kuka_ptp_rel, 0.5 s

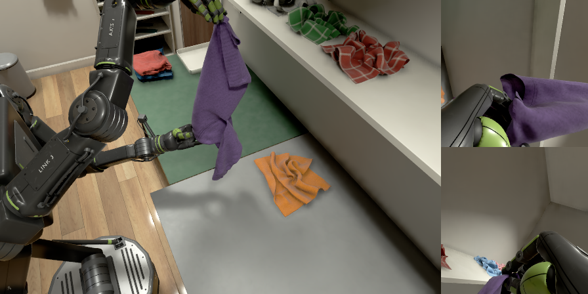R joints 119 -9 -70 44 0 -104 59, 613 -85 1514, 57 -59 -57, 39 -41 82, 0, tips 15 38 125, 25 50 126, 2 49 127, -13 46 122, -27 49 110. L joints 17 -6 -26 96 150 1 -24, 555 -53 1148, 31 -73 61, -95 -26 17, 41, tips 15 -19 125, 21 -75 126, 4 -74 125, -13 -75 122, -28 -77 109. Torso joints 476. Base. Camera 346 -648 1803, 28 59 -76, 90 -43 0

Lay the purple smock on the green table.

L: GRIP(22.6)
L: SET_thumb({thumb_x 0.2, thumb_y -8.1, thumb_z 0.1})
L: SET_index({index_x -0.1, index_y 10.1, index_z 0.0})
L: SET_middle({middle_x 0.0, middle_y 8.5, middle_z 0.0})
L: SET_ring({ring_x 0.0, ring_y 8.5, ring_z 0.0})
L: SET_little({little_x -0.1, little_y 8.6, little_z 0.0})
